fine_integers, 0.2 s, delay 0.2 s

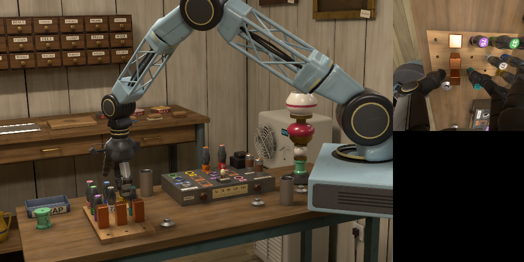R 809 -62 144, 4 -4 -100, 65 -76 6, 58, tips 0 -42 176, 30 125 157, 0 39 178, -30 125 157. Base. Camera 44 1346 669, 33 -92 -21, -94 -33 -3
80904,-6198,14366,28945,10716,319,5767,0,-4160,17560,3034,12472,15685,0,3937,17771,-3034,12460,15686,0,0,0

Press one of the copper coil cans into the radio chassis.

81334,-4813,13068,28848,10983,297,5815,0,-4233,17603,3034,12464,15694,0,3952,17766,-3034,12469,15677,0,-1,1
